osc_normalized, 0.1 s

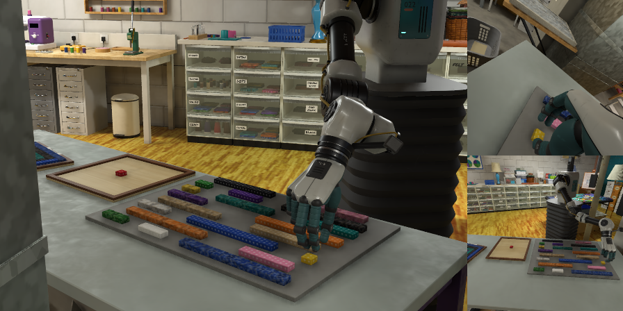R 636 -406 896, 2 -2 -100, 68 -73 2, 27, tips 15 26 125, 24 67 125, 7 68 125, -10 40 66, -21 39 60. Base. Camera 1560 -686 1316, -95 13 -27, 14 99 0

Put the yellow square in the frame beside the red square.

[-0.019, -0.029, -0.031, 0.002, 0.001, -0.013, 0.45, 0.000, 0.000, 0.000, 0.000, 0.000, 0.000, 0.000, 0.000, 0.000, 0.000, 0.000, 0.000, 0.000, 0.000, 0.000, 0.000, 0.000, 0.000]
